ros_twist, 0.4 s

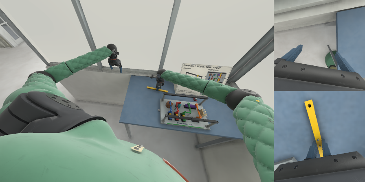R 767 165 16, 0 0 -100, 97 24 0, 17. L 658 589 169, 0 0 -100, 0 -100 0, 110. Base. Camera 130 46 753, 54 31 -78, 50 -86 0

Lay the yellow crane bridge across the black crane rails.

right_twist: {linear: {x: 0.002, y: 0.001, z: 0.025}, angular: {x: 0.00, y: 0.00, z: 0.00}}
right_gripper: {position: 0.008}
left_twist: {linear: {x: 0.000, y: 0.000, z: 0.000}, angular: {x: 0.00, y: 0.00, z: 0.00}}
left_gripper: {position: 0.110}
cmd_vel: {linear: {x: 0.000, y: 0.000}, angular: {z: 0.000}}
